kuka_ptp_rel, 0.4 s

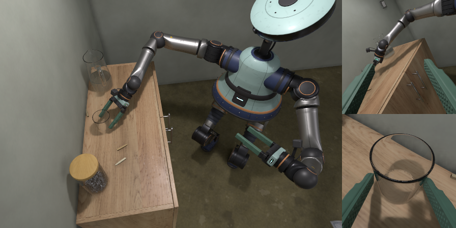R joints 108 67 -120 87 -127 34 57, 631 -474 43, 80 -17 -57, -21 -98 -1, 80. L joints 57 33 -20 84 -48 90 -74, 439 113 239, -23 -97 -7, -88 24 -40, 80. Torso joints 178. Camera 938 129 917, -49 -34 -80, -59 81 1

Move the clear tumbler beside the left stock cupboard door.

R: PTP_REL {A1 -2.72, A2 -3.29, A3 0.13, A4 -5.38, A5 1.31, A6 -2.98, A7 -0.45}
